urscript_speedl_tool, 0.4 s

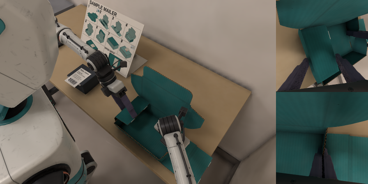R 151 773 337, 21 95 21, 70 0 -71, 2. L -44 703 451, 42 86 -29, 55 -49 -68, 79. Base. Camera 790, 0 78 62, 100 0 0

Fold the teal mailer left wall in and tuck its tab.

speedl(in_tool([0.000, 0.000, 0.000, 0.00, 0.00, 0.00]), a=5) # right
rq_move(255) # right
speedl(in_tool([-0.068, -0.005, -0.021, -0.19, -0.32, 1.49]), a=5) # left
rq_move(62) # left
set_base([0.000, 0.000, 0.000])
